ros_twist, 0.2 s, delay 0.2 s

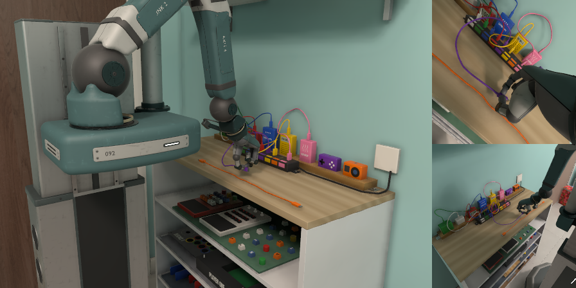R -5 453 23, -5 -1 -100, -4 100 0, 0, tips 18 35 106, 21 52 108, 6 45 63. Base. Camera 816 -267 376, -78 58 -24, 59 81 1

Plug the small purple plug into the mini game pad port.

twist: {linear: {x: 0.154, y: 0.046, z: 0.056}, angular: {x: -0.01, y: -0.11, z: -0.16}}
gripper: {position: 0.000}
thumb: {thumb_x: 0.000, thumb_y: 0.000, thumb_z: 0.000}
index: {index_x: 0.000, index_y: 0.000, index_z: 0.000}
middle: {middle_x: 0.000, middle_y: 0.000, middle_z: 0.000}
cmd_vel: {linear: {x: 0.000, y: 0.000}, angular: {z: 0.00}}
